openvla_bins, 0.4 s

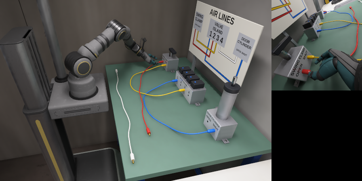R 146 -208 1330, 82 13 55, 20 85 -49, 18, tips 13 18 105, 12 61 105, 5 36 62. Base. Camera 655, 0 -82 -58

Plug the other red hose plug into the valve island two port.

117 139 78 89 95 126 56 128 128 128 128 128 128 128 128 128 128 128 128
